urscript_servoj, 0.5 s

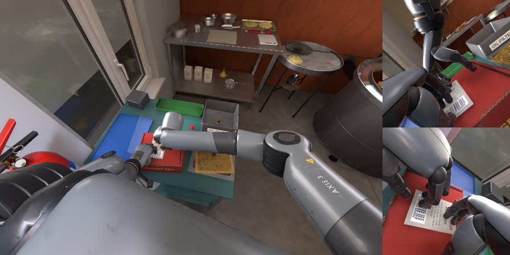R joints 70 -3 -94 76 56 -48 19, 389 269 134, 5 -21 -98, 13 97 -20, 73, tips 17 2 124, 28 92 124, 6 92 125, -17 93 121. L joints -55 53 -2 140 160 36 -110, 303 298 143, 31 6 -95, -93 -17 -31, 16, tips 17 -30 123, 25 -63 124, 6 -63 124, -14 -63 121. Torso joints 840. Base. Head 22 55. Camera 116 26 764, 53 21 -82, 37 -93 0
servoj([1.2181, -0.0445, -1.6347, 1.3257, 0.9703, -0.8420, 0.3366]) # right
rq_move(60) # right
set_thumb([0.017, 0.002, 0.124]) # right
set_index([0.028, 0.092, 0.124]) # right
set_middle([0.006, 0.092, 0.125]) # right
set_ring([-0.017, 0.093, 0.121]) # right
servoj([-0.9619, 0.9240, -0.0348, 2.4504, 2.7862, 0.6249, -1.9172]) # left
rq_move(212) # left
set_thumb([0.017, -0.030, 0.123]) # left
set_index([0.025, -0.063, 0.124]) # left
set_middle([0.006, -0.063, 0.124]) # left
set_ring([-0.014, -0.063, 0.121]) # left
set_torso([0.840])
set_base([0.000, 0.000, 0.0000])
set_head([0.3823, 0.9589])

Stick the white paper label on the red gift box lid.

servoj([1.2303, -0.0235, -1.6298, 1.3872, 0.9564, -0.8796, 0.3750]) # right
rq_move(58) # right
set_index([0.028, 0.093, 0.125]) # right
set_ring([-0.017, 0.092, 0.121]) # right
servoj([-1.1356, 0.9304, 0.2419, 2.4407, 2.6319, 0.4636, -1.6441]) # left
rq_move(130) # left
set_thumb([0.017, -0.013, 0.123]) # left
set_index([0.027, -0.081, 0.124]) # left
set_middle([0.006, -0.081, 0.124]) # left
set_ring([-0.015, -0.077, 0.121]) # left
set_base([0.000, 0.000, -0.0004])
